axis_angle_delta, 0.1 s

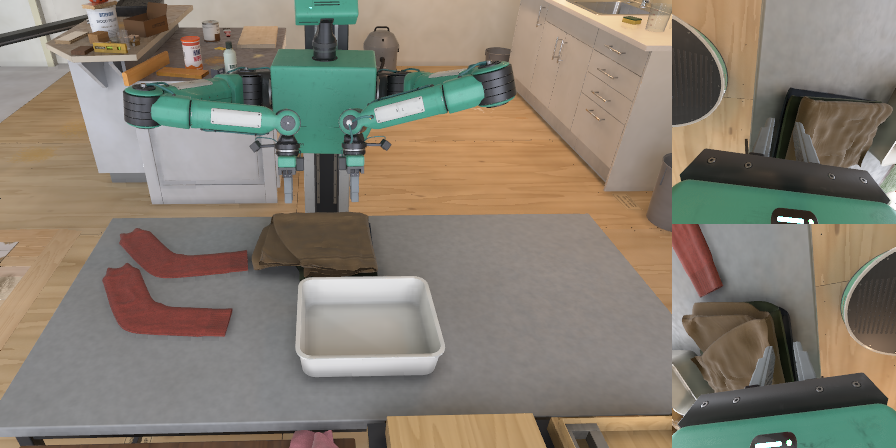R 442 -84 85, 32 2 -95, -94 -6 -32, 28. L 425 101 84, 32 3 -95, 94 6 33, 28. Base. Camera 1677 80 815, -83 -2 -55, -3 100 1

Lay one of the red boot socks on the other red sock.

right position: 0.0 0.0 1.5; rotation: -0.03 1.00 0.00 3.6
left position: 0.1 -0.1 1.5; rotation: -0.17 0.99 0.00 3.6
base: 0.0 0.0 0.0
